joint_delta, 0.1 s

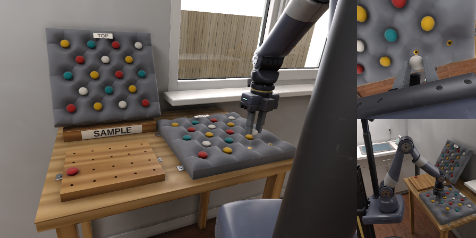R joints -1 30 101 0 49 -21, 451 8 76, 0 0 -100, 37 -93 0, 28. Torso joints 542. Base. Camera -195 273 359, 93 -2 -37, -1 -100 5

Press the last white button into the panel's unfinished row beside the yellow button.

R500516504500480500492 B500500500
